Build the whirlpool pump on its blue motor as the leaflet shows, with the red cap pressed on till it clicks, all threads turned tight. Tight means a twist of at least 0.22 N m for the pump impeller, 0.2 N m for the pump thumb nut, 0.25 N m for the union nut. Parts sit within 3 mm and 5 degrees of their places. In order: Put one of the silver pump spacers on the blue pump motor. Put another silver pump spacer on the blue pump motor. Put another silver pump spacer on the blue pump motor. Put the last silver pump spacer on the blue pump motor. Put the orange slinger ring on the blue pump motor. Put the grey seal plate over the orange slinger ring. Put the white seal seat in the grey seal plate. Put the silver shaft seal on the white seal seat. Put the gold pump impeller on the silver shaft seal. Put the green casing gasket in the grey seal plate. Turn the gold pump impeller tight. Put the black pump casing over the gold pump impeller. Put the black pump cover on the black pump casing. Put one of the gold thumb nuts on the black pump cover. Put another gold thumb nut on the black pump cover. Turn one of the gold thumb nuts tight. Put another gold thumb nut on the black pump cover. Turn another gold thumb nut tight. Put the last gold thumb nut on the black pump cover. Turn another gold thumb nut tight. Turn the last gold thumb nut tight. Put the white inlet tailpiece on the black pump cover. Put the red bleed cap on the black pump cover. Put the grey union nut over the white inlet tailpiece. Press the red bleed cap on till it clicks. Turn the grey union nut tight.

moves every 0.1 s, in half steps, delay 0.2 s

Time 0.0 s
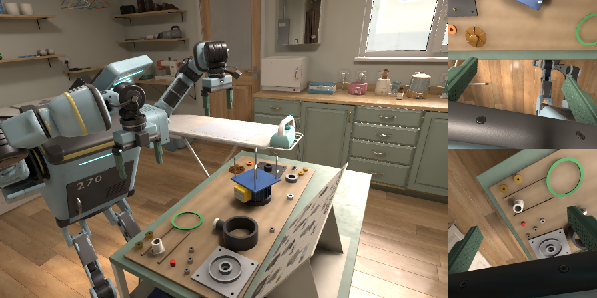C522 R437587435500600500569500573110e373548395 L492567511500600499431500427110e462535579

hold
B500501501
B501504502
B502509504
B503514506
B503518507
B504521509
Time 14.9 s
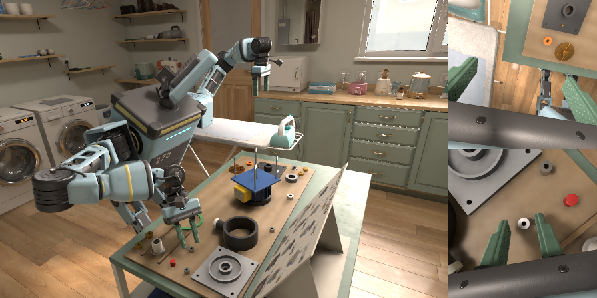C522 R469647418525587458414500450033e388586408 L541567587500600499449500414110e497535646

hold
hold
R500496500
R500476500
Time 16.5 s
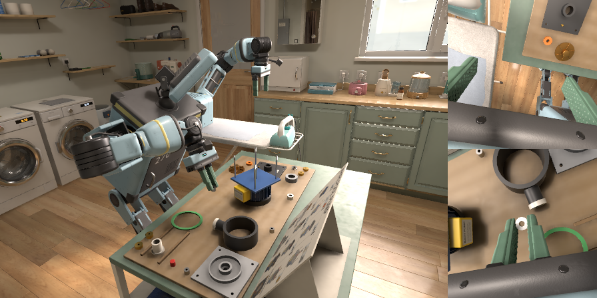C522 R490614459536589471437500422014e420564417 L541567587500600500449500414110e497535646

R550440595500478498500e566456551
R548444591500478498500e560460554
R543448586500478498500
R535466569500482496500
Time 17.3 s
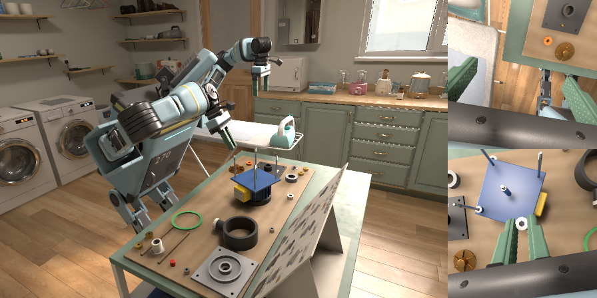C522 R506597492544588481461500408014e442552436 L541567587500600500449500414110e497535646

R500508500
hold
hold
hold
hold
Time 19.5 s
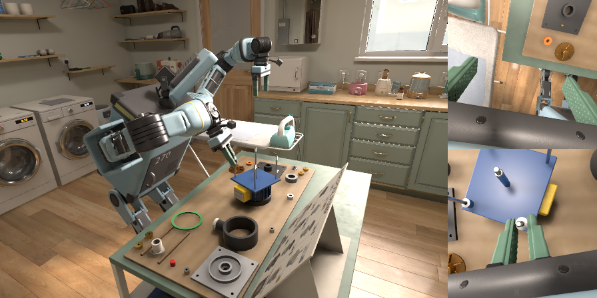C522 R506617492546587482463500407014e447561434 L541566587500600499449500414110e497535646

R498534502
R500518500
R500506500
hold
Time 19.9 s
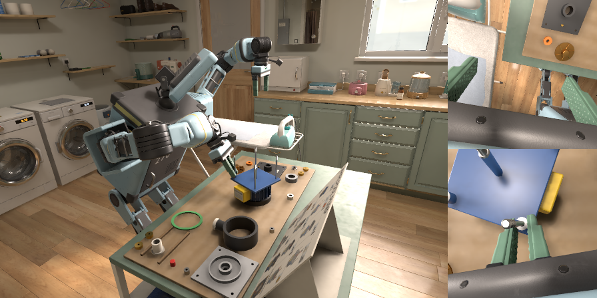C522 R506627492546587482463500407014e449566434 L541566587500600499449500414110e497535646

hold
R500500500500500500513
hold
hold
hold
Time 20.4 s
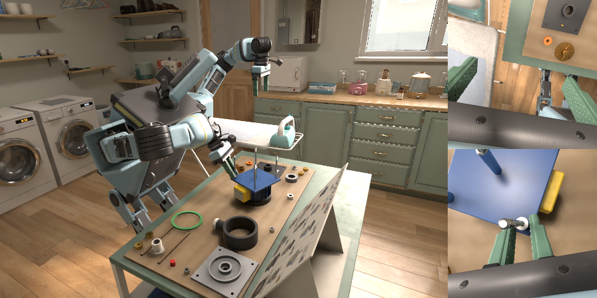C522 R506627493546587482463500407027e449566434 L541567587500600499449500414110e497535646

R500488500
R502464500
R512440495500496502500
R529422487498494504500
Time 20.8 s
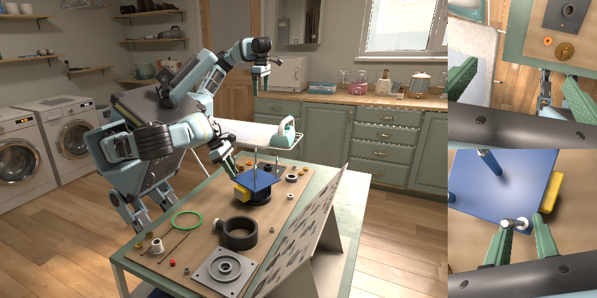C522 R506623492546587482463500407027e448564434 L541567587500600499449500414110e497535646

R549422473496492504500
R564438459496490504500e494482505
R552450444498492504503
R517456430503494506500
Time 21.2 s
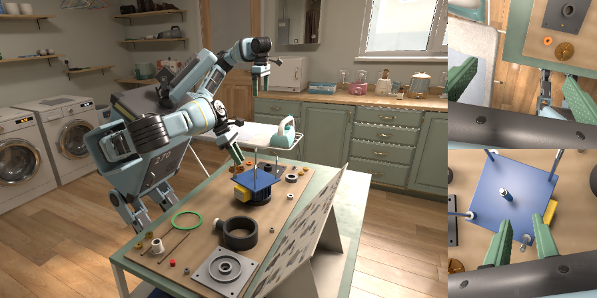C522 R516608487544588483469497405027e446559435 L541566587500600499449500414110e497535646

R475458418505496506500
R442460412505498508500
R438472412507500507500e418506448
R455494416507500505500e427512457
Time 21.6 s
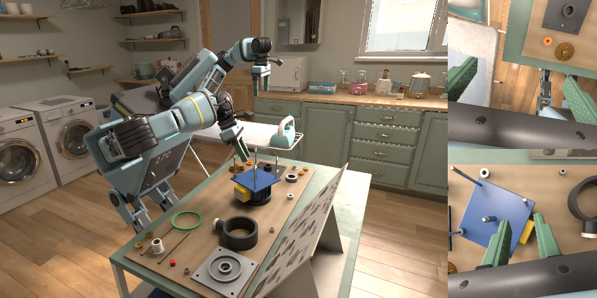C522 R513598470540591487472498404030e434559426 L541567587500600499449500414110e497535646

R486522425503500506500
R522550437
R551572446500500502503
R566584455500498500500
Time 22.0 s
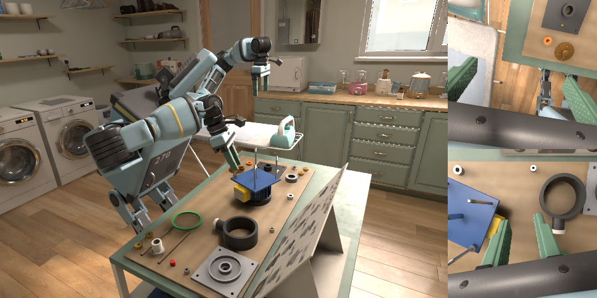C522 R509602453537592490473500404030e425564419 L541566587500600499449500414110e497535646

R574588460500498500500
R576588462e550540515
R571592464e548540517
R559592472e542546516 Le500500500
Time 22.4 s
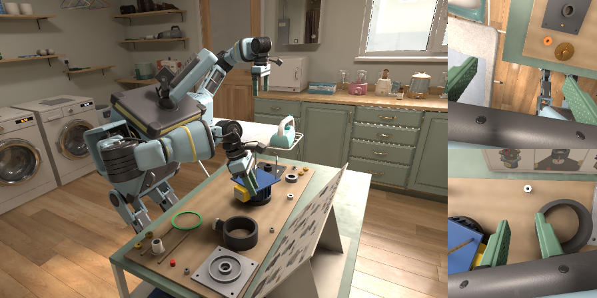C522 R525621443536593491474500404033e434574420 L541567587500600499449500414110e497535646

R542582481500498498500e533544513
R523564490
R508540497
hold
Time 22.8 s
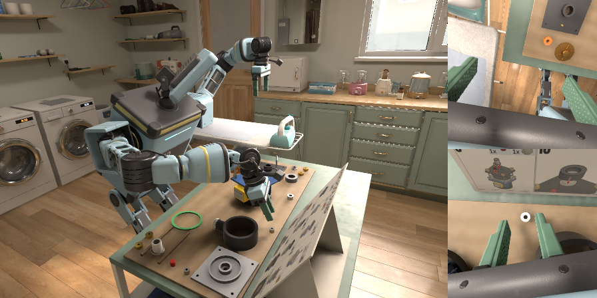C522 R534639438536593491475500403033e441583423 L541567587500600499449500414110e497535646

R500502502
hold
hold
hold
R498520498500500502500
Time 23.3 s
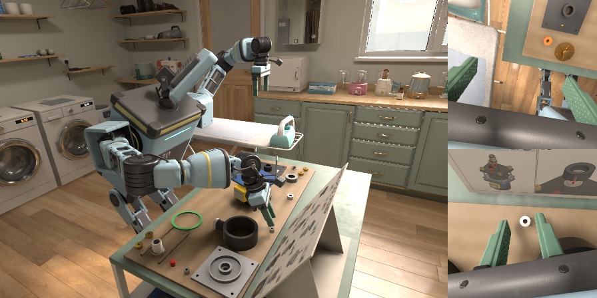C522 R535641439537593491475500403033e441585423 L541567587500600499449500414110e497535646

R498538498
R500542498
R500532498500500500473
R498520498
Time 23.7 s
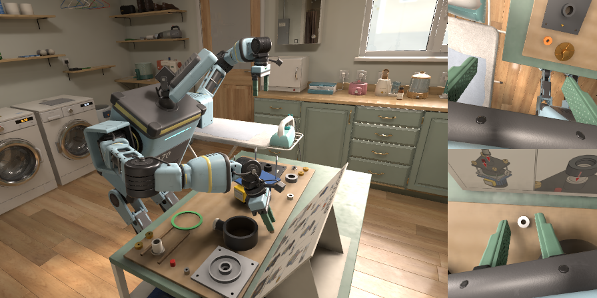C522 R534647438536593491475500403033e441588423 L541567587500600499449500414110e497535646

hold
R500500500
R500496500
R500478500
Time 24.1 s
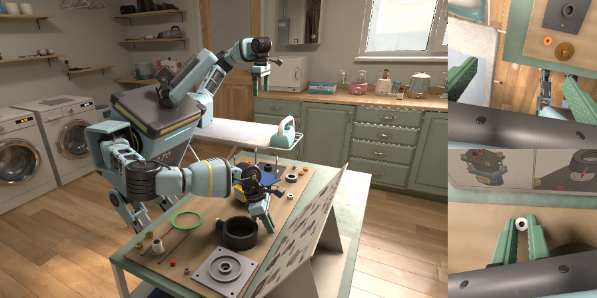C522 R534650438536593491475500403014e441589423 L541567587500600499449500414110e497535646

R500454502
R503426506500494500500e498460502
R503406514500488500500e503452506
R507394525500486502500e507452511
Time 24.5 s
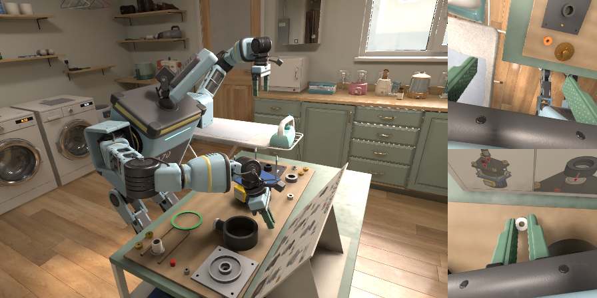C522 R534640439536593491476500403014e441584423 L541567587500600499449500414110e497535646

R508394535500484502500e514452519
R511394545500484500500e519450524
R512400553500484500500e523452530
R516402561500484500500e528452537
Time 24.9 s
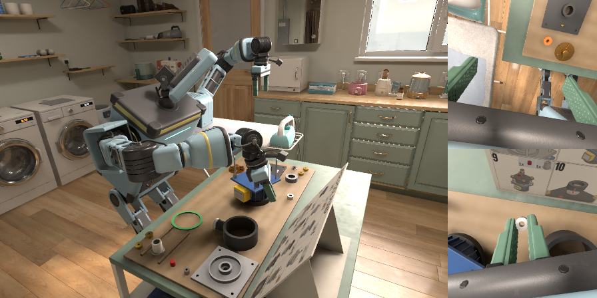C522 R536617446536593496488500401014e443574426 L541567587500600500449500414110e497535646

R517410569500486500500e531456543
R519428581500486500500e537464548
R522444594500484500500e538472552
R525468604500484500500e540480556
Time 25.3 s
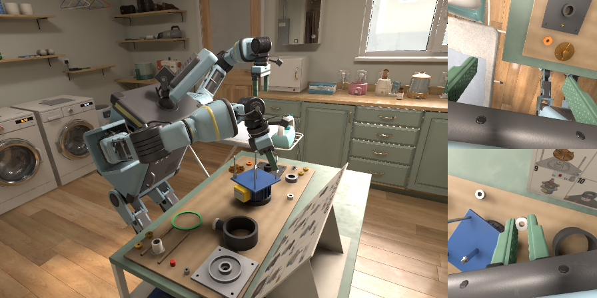C522 R539597461536593500499500400014e449564436 L541567587500600500449500414110e497535646

R525490604500486498500e540488554
R521508586500488498500e531496543
R515520563500490498500e523506528
R508532535502494500500
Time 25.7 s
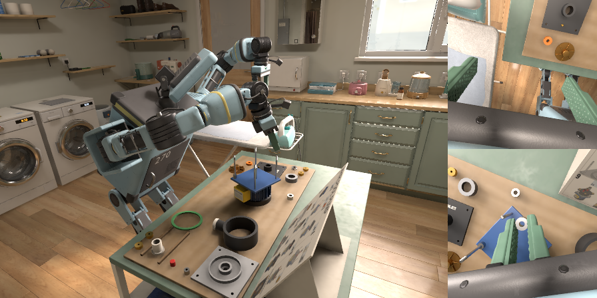C522 R544594483537593503511500401014e458561447 L541567587500600500449500414110e497535646

R503536514502496500500
R500524504
hold
R500500500
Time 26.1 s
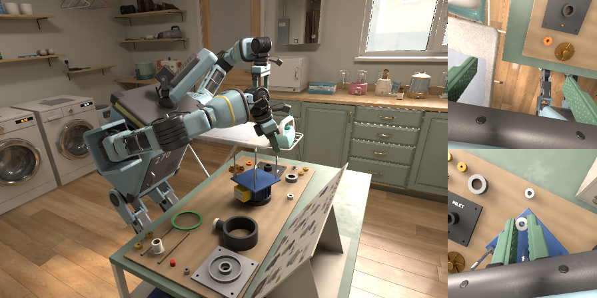C522 R545600488537593505514500401014e460564448 L541567587500600500449500414110e497535646

hold
R500502500
R498510498
R498518496498498500500
R500522496
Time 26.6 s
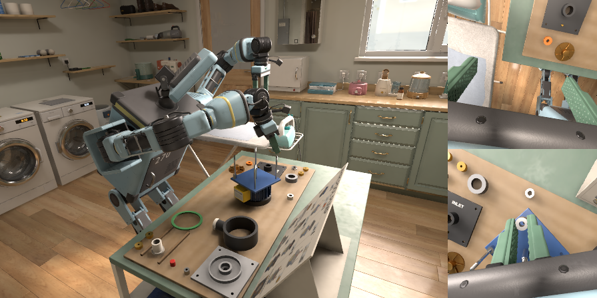C522 R545600488537593505514500401014e460565448 L541567587500600499449500414110e497535646

R500524498
R500536500
R500552500
R500562500e503524492
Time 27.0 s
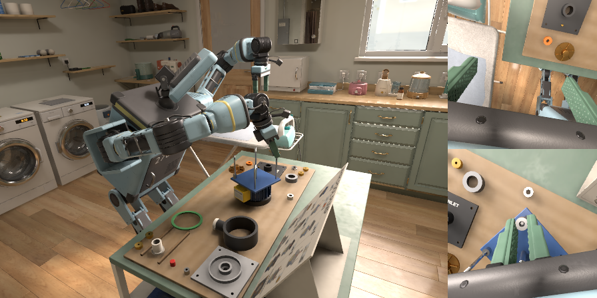C522 R545606488537593505515499401014e460568446 L541567587500600499449500414110e497535646

R500566500e499522490
R500562500
R500556500
R498542500
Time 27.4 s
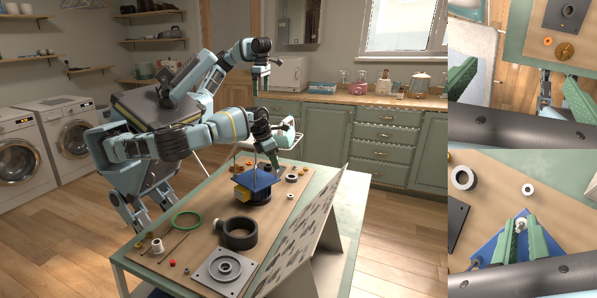C522 R545620488537593505515499401014e460573444 L541567587500600499449500414110e497535646

R500526500
R500510500
hold
hold
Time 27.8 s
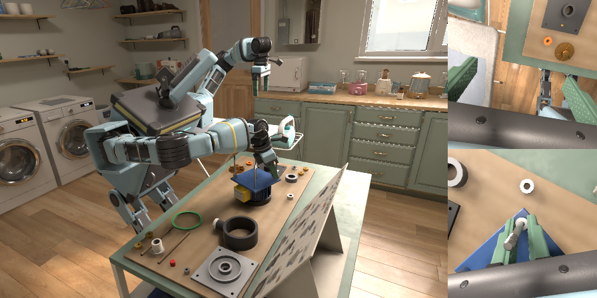C522 R545627488537593505515499401014e460577443 L541566587500600499449500414110e497535646

R500502500500500500513
hold
hold
hold
R500496500
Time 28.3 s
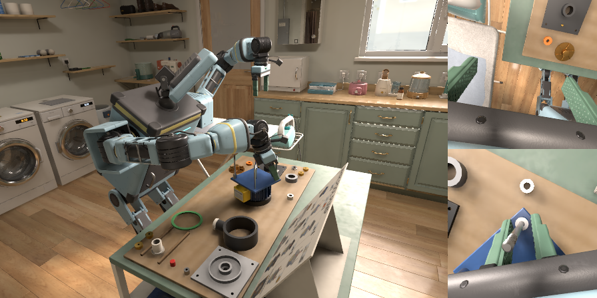C522 R545628488537593505515499401027e460577443 L541567587500600499449500414110e497535646

R500478500500502500500
R496456498500504500500
R475442493500506500500
R452436487500510500500e467454475
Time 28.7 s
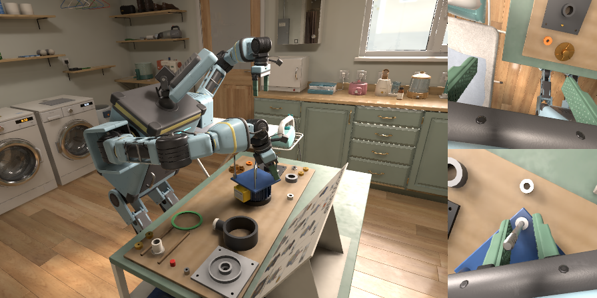C522 R545624488537593505514499401027e460575444 L541567587500600499449500414110e497535646

R436428481498514498500
R423426474498514498503
R415436461500516500500
R412452445500516500500e424472448
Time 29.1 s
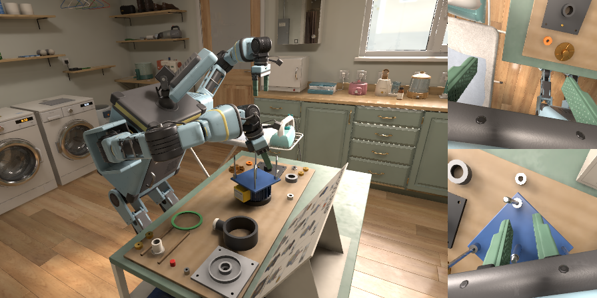C522 R534609484538592501505498400027e450565436 L541566587500600499449500414110e497535646

R416480428500516500500e418490442
R423506416498516500500e415510441
R432526407498516500500e414518445
R438536406500516498500
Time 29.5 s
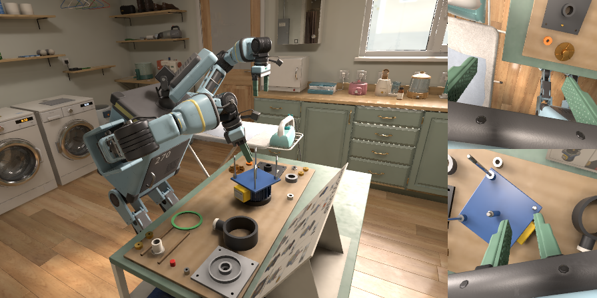C522 R515601471539592496493498400030e433562423 L541567587500600499449500414110e497535646

R440538406500516498500
R440540406500516498500
R440540406498514498500e408534469
R440538406498514498503e409534477
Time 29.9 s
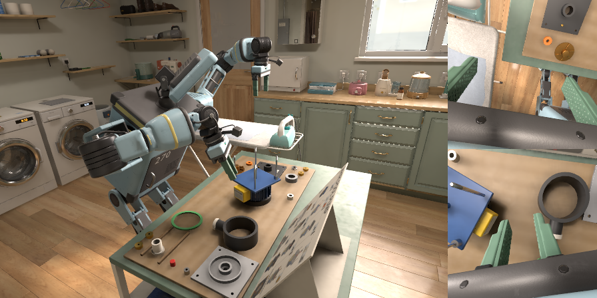C522 R501609450540591490481498402030e413570413 L541567587500600499449500414110e497535646

R440538408500516498500e410538483
R440540408500516496500e406538490
R440538406500516496500e411534497
R440536406500516496500
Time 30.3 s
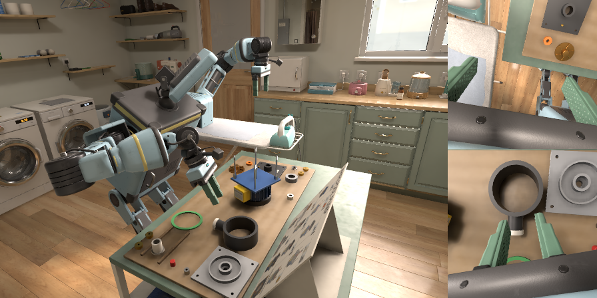C522 R488618429541590485470498405033e392578409 L541567587500600499449500414110e497535646

R440538408498516496500
R442542410498514496500
R452554425500514496500
R464562443500512496500
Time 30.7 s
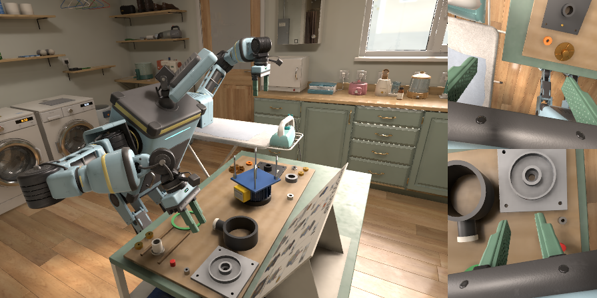C522 R475626408541589480458499409033e374586410 L541567587500600499449500414110e497535646

R479556468500510498500
R493544489500506498500
R500524498
R500508500
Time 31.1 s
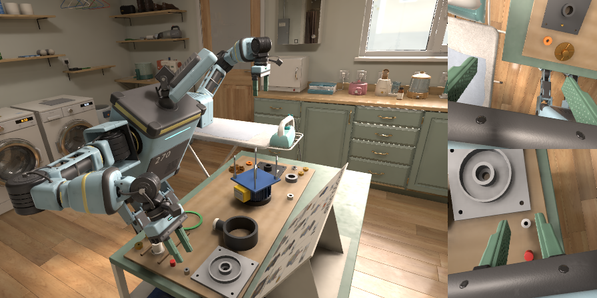C522 R468639397542588476451500413033e368590411 L541566587500600499449500414110e497535646

hold
R500500500500502500500
hold
hold
